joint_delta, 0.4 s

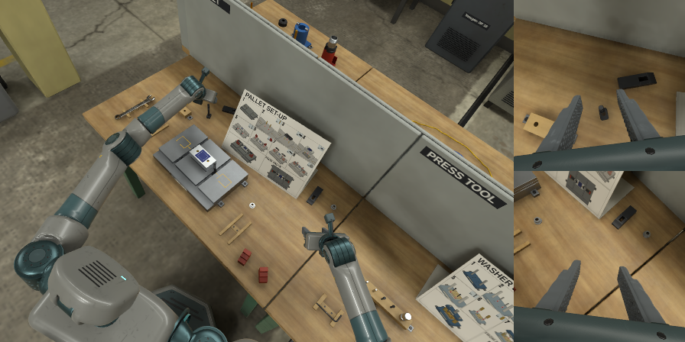R joints 86 81 -74 124 -94 70 20, 558 -396 188, 48 22 -85, 41 -91 0, 60. L joints 79 15 -54 43 -139 71 29, 961 252 128, 58 8 -81, 13 -99 0, 56. Torso joints 685. Base. Camera 86 -272 1239, 49 13 -86, 42 -90 10

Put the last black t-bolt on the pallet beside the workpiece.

R490524501491513486460500 L500500500500499499500500 B500500500
